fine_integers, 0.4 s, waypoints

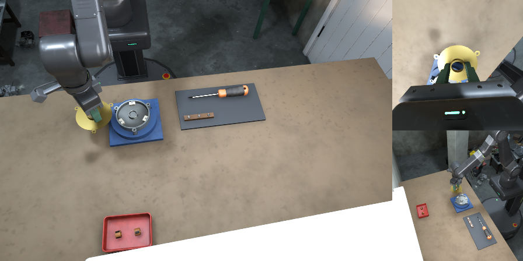R 546 -59 95, 0 0 -100, -87 -49 0, 37. Base. Camera 986 120 750, -46 13 -88, 18 98 6
54606,-5927,9502,27140,-15800,45,3744,0,0,0

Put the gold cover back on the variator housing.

54224,3165,9661,27155,-15799,-19,3144,-8,-13,-3
